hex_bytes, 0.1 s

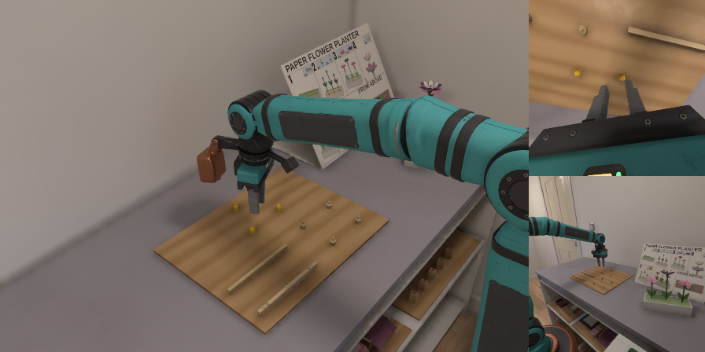R -26 729 919, 1 100 0, -31 0 -95, 29. Camera 819, -1 58 81, 100 1 0

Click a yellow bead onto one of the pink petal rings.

7FF80483380B7FC80CBC4
